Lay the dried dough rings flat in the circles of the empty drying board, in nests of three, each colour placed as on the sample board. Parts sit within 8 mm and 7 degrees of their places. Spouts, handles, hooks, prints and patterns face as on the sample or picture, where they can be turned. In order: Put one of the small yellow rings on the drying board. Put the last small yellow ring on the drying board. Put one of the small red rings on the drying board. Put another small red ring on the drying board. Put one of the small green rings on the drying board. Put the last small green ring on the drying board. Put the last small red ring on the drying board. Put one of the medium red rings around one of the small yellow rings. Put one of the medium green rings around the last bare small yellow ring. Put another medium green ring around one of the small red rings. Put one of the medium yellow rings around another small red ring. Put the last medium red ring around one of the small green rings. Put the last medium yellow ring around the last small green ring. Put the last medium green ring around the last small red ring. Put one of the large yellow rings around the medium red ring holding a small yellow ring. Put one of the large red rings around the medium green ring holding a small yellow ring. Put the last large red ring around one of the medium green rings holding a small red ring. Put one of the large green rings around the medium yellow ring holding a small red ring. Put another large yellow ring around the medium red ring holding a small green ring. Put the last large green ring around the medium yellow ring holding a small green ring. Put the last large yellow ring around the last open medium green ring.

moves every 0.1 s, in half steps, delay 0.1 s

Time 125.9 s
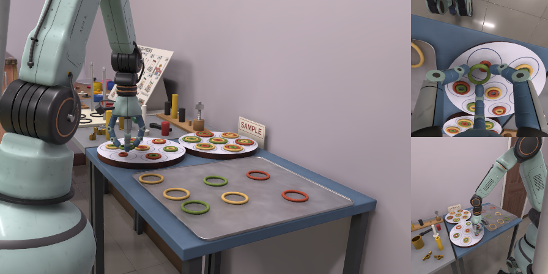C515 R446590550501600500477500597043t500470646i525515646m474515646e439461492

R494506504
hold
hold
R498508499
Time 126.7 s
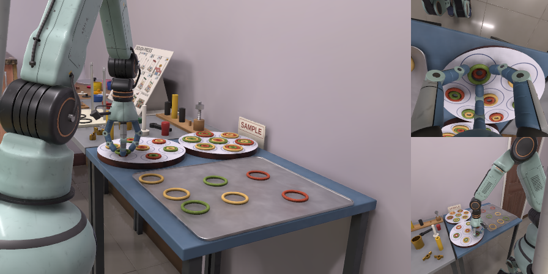C515 R444594551500600500477500597043t500470646i525515646m474515646e438463496

R500510500
hold
hold
hold
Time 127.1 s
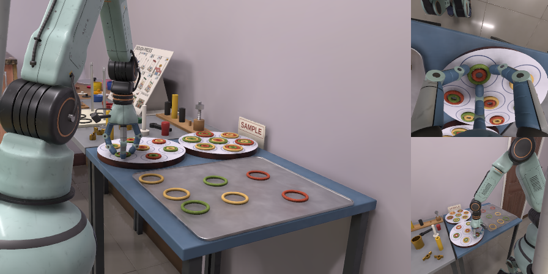C515 R444596551500600500477500597043t500470646i525515646m474515646e439464497

Rt500501500i498499500m502499500
Rt500501500i500499500m500500501
Rt500498500i502501500m498501500
R500498500t500496500i504502500m496502500
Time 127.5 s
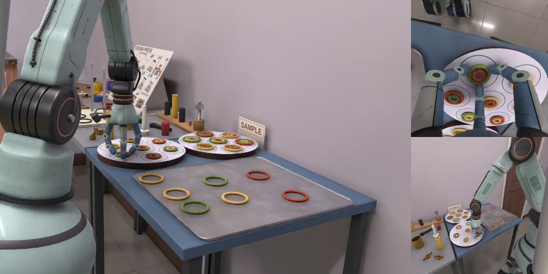C515 R444595551500600500477500597044t500470647i526515647m473516647e439464497

R500488500t500489500i510506500m490505500
R502478496t500486500i513508500m488507500
R516468479500502500500i510506500
R532466457500504500500m495503500
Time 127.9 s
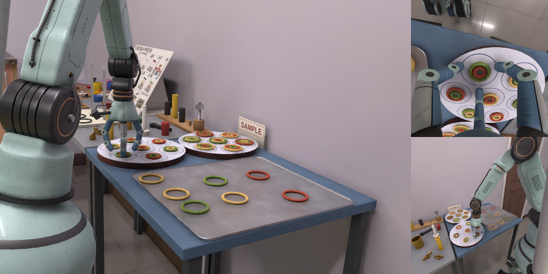C515 R444592550500600500477500597068t500457647i536521647m463521646e438463495

R544474439500506500500
R551488428500508500500
R554496426500510500500
R555500424498510499500
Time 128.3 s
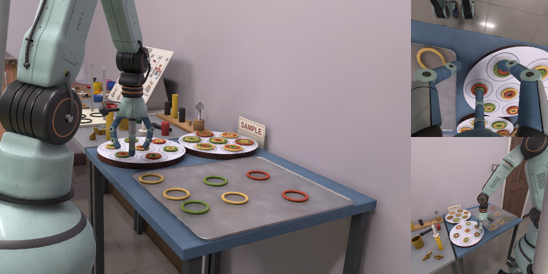C515 R453588539500600501481499598075t500454647i539523647m461523646e439458484

R553504425498510499500
R552508427498510499500
R549520434498510499500
R542530444499508497500
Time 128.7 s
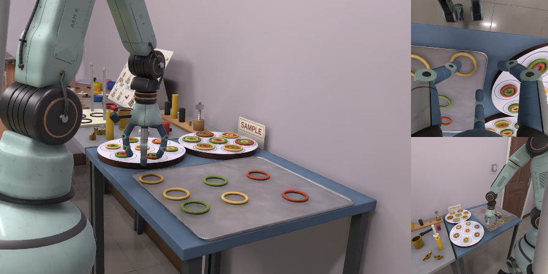C515 R466589520499600500490500599075t500454647i539523647m461523646e440456476

R526532466499508497500
R512526483
R502516495498502499500
hold
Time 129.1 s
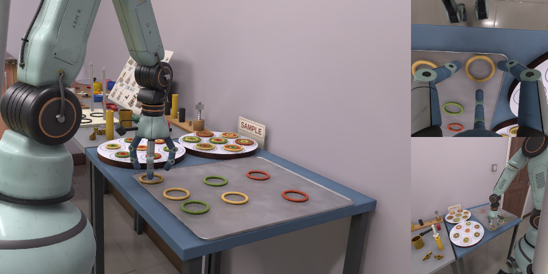C515 R470595514500600500494500600075t500454647i539523647m461523646e443457477

hold
hold
R499512502
R501522503
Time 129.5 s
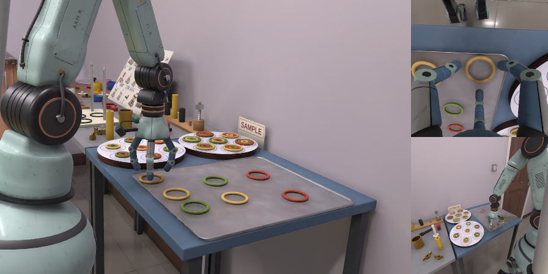C515 R470595514500600500494500600075t500454647i539523647m461523646e444458478

R501524503
R500518500
hold
R500502500
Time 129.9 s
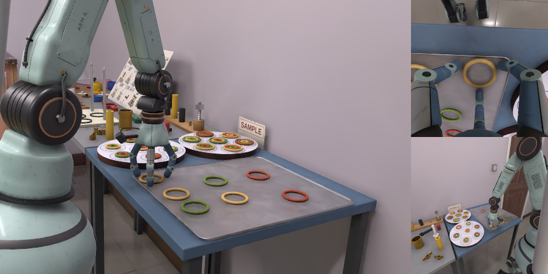C515 R470600514500600500494500600075t500454647i539523647m461523646e447460482

hold
hold
Rt500505500i496498500m504498500
hold
Rt500505500i496498500m504498500
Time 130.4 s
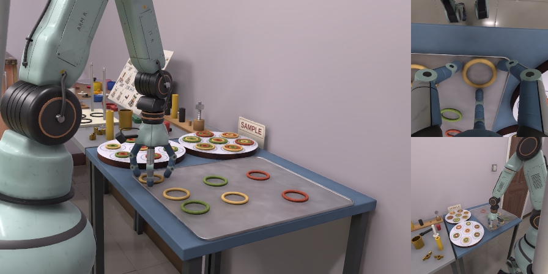C515 R470600514500600500494500600072t500457647i539522647m461522646e447460482

Rt500505500i496498500m504498500
Rt500505500i496498500m504498500
Rt500505500i496498500m504498500
Rt500501500i499499500m501500500
Rt500503499i495497499m504497499
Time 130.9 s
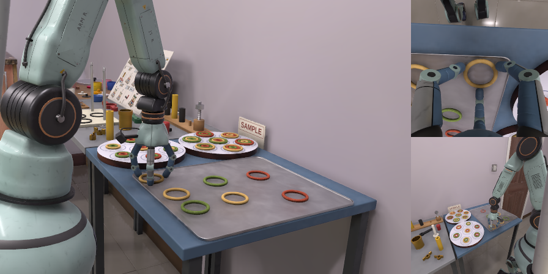C515 R470600514500600500494500600064t500462647i536521646m465521646e447460482

hold
R500500500t500504499m505497499
hold
R500498500
R500490500
R500480500
R499464513
R499448537
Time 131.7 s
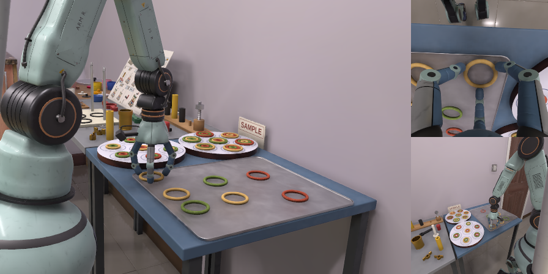C515 R470598514500600500494500600063t500463647i535521646m465520646e445459480

R498450565
R496468590
R496486603
R496496609
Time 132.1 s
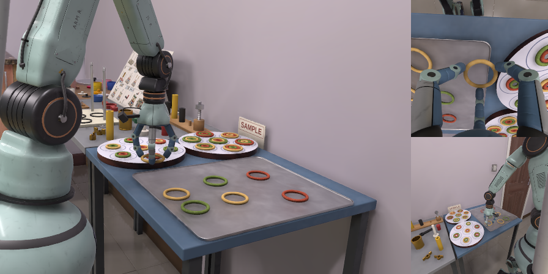C515 R470588527501600499494501600063t500463647i535520646m465520646e442458479

R496500609
R495500607502500501500
R496500609
R497500608
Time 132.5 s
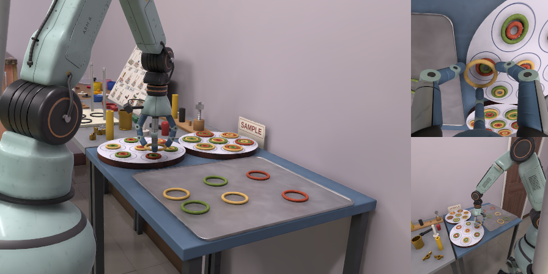C515 R469587551500600499495501600063t500463647i535520646m465520646e446464493

R497500608
R496502609
R496504603
R495508596
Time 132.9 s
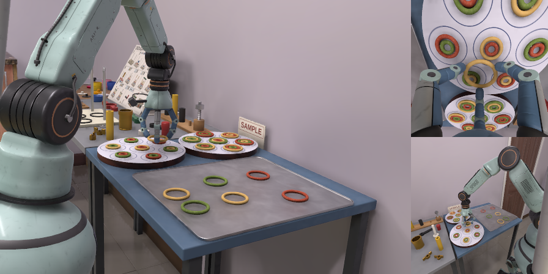C515 R468588574500600499495501600063t500463647i535520646m465520646e447473508

R497512577
R498516549
R501514522
R499506506
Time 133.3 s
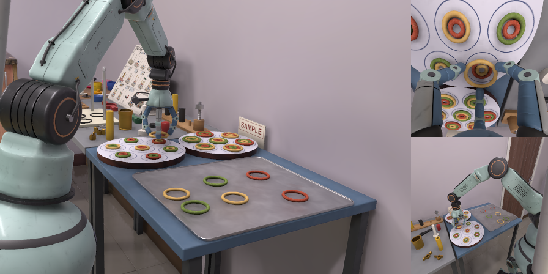C515 R467590590500600499495501600063t500463647i535520646m465520646e448483519

R500502500502500501500t500504499m503497499
hold
R500500500
R500504500
